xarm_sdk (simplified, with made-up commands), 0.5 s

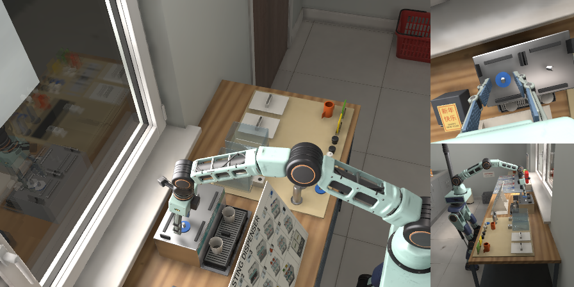R 746 76 164, 17 0 -98, 1 -100 1, 60. Base. Camera 204 842 1583, 30 -59 -75, -93 -36 -8
arm.set_servo_cartesian([745.7, 75.7, 164.0, 179.6, -10.0, 0.6])
arm.set_gripper_position(368)
base.move(0.0, 0.0, 0.0)

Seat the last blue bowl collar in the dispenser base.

arm.set_servo_cartesian([727.9, 56.5, 265.9, 179.7, -10.0, 0.6])
arm.set_gripper_position(365)
base.move(0.0, -0.2, 0.0)
